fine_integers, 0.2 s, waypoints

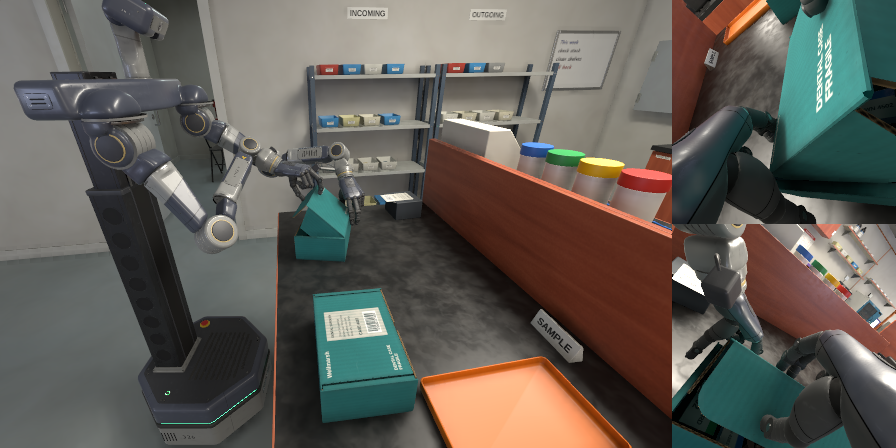R 500 10 988, 40 -5 -92, 91 -11 40, 50, tips 15 14 124, 23 79 125, 6 79 125, -10 40 66, -21 39 59. L 627 63 881, 1 -3 -100, -36 93 -4, 90, tips 15 6 125, 23 -99 125, 6 -99 125, -10 -40 66, -22 -39 59. Base. Camera 594 -939 1337, -1 90 -44, 100 1 -2
49987,1043,98850,21006,18585,3920,5012,1546,1411,12444,2346,7919,12547,637,7926,12536,-979,4003,6608,-2137,3900,5926,62688,6264,88081,-5746,30824,-552,9009,1544,587,12452,2330,-9937,12548,596,-9906,12519,-1016,-3975,6580,-2160,-3867,5925,0,0,0

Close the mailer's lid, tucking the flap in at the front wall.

51388,850,96050,20424,18069,4666,4940,1538,1407,12473,2353,7933,12543,635,7872,12536,-983,4007,6623,-2088,3909,5911,62716,6329,88051,-5873,30831,-575,9060,1477,546,12373,2343,-9941,12518,685,-9866,12520,-1024,-3978,6581,-2132,-3859,5918,25,26,0
